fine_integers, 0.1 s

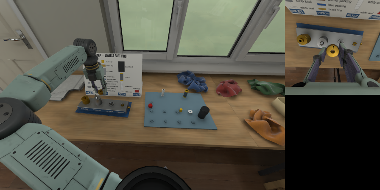R 661 364 889, 0 -1 -100, 22 -98 1, 36. Base. Camera 236 18 1320, 70 16 -69, 22 -98 0
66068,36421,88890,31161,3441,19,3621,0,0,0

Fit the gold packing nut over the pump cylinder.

65643,40119,88990,30906,5757,11,2471,-3,1,1
